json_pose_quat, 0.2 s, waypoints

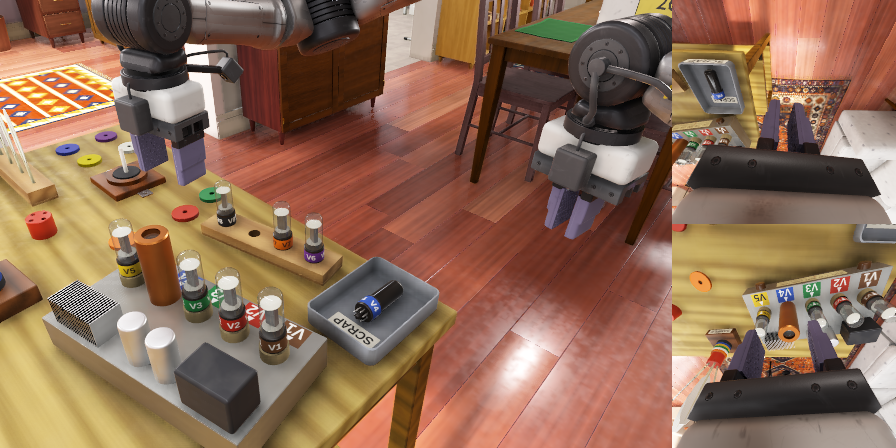R 588 -441 234, 0 0 -100, -19 98 0, 55. L 342 -42 222, 0 0 -100, 16 99 0, 14. Base. Camera 850 70 519, -61 -55 -57, -68 73 2
{"right": {"position": [0.588, -0.441, 0.234], "rotation": [0.001, -0.097, 0.995, -0.001], "gripper": 0.055}, "left": {"position": [0.342, -0.042, 0.222], "rotation": [0.001, -0.080, -0.997, 0.002], "gripper": 0.014}, "base": [0.000, 0.000, 0.000]}

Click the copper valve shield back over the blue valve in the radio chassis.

{"done": true}
